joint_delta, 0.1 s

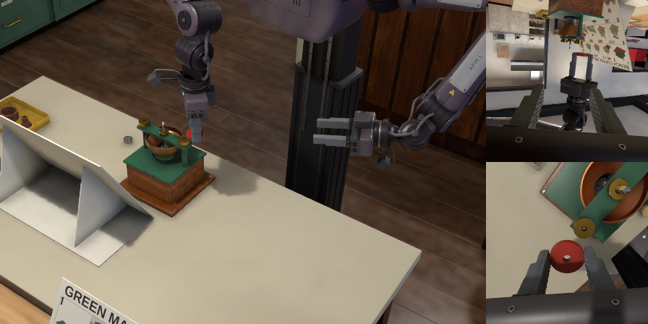R joints 104 8 -111 91 -70 13 32, 458 17 211, 0 0 -100, -62 -78 -1, 39. L joints 52 108 -120 125 23 50 44, 281 242 229, 48 -87 -12, 88 48 0, 53. Torso joints 813. Base. Camera 1402 938 1200, -60 -49 -63, -65 76 3

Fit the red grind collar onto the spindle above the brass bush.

R567578486563495544478491 L501496496496504500500500 T502 B500500500
